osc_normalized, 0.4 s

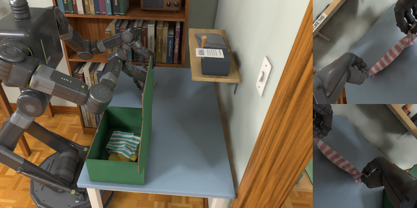R 458 110 861, 5 0 -100, 100 2 5, 0, tips 16 43 122, 21 57 125, 4 58 124, -12 53 121, -27 55 110. L 484 309 861, 6 -2 -100, -95 31 -6, 0, tips 17 -42 122, 21 -57 124, 4 -57 125, -12 -53 122, -28 -56 109. Base. Camera 526 -984 1623, 1 78 -62, 100 0 1

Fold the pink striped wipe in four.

[-0.078, 0.011, -0.080, 0.004, -0.032, 0.000, 1.00, 0.000, 0.000, 0.000, 0.000, 0.000, 0.000, 0.000, 0.000, 0.000, 0.000, 0.000, 0.000, 0.000, 0.000, 0.000, -0.080, 0.013, -0.083, -0.003, -0.035, 0.000, 0.99, 0.000, 0.000, 0.000, 0.000, 0.000, 0.000, 0.000, 0.000, 0.000, 0.000, 0.000, 0.000, 0.000, 0.000, 0.000, 0.000, 0.000, 0.000]
